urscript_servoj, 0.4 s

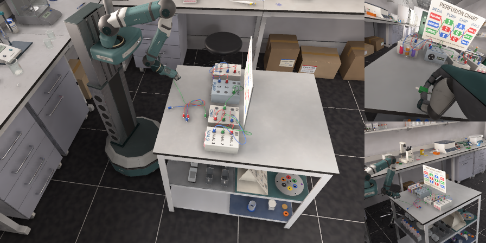R joints -22 69 141 -76 34, 366 156 42, 10 40 -91, 99 -9 7, 1, tips 17 34 106, 19 56 108, 6 45 63. Torso joints 822. Base. Camera 1009 -1028 1173, -30 58 -76, 91 41 -5
servoj([-0.3794, 1.1982, 2.4640, -1.3342, 0.5960])
rq_move(252)
set_thumb([0.017, 0.034, 0.106])
set_index([0.019, 0.056, 0.108])
set_middle([0.006, 0.045, 0.063])
set_torso([0.822])
set_base([0.000, 0.000, 0.0000])

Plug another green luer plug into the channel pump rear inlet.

servoj([-0.5037, 1.2058, 2.4234, -1.3190, 0.6492])
rq_move(255)
set_thumb([0.019, 0.050, 0.097])
set_index([0.022, 0.040, 0.097])
set_middle([0.007, 0.045, 0.063])
set_base([0.000, 0.000, 0.0003])
